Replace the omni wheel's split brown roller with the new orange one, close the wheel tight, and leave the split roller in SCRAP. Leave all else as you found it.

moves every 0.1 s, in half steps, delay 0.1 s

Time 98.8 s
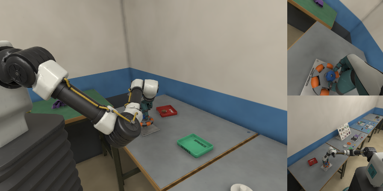C519 R493612471500600500472500596019t515522625i515570626m506543574r490540566l479539559e475575375

hold
hold
hold
hold
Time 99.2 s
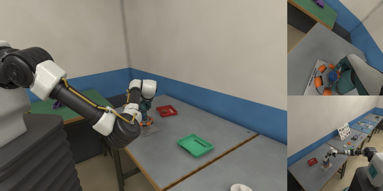C519 R492611470500600500472500596020t515523625i515571626m506543574r490540566l479539559e476575373

R499498499504488501500
R499500499509478503500
R500500500512472505500
R500500500512474505500
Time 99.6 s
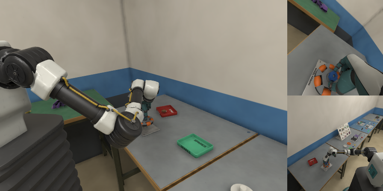C519 R492612470499600504463496593020t515523625i515571626m506543574r490540566l479539559e477574372

R500498500507482504500
hold
hold
Rt500506500i500494500
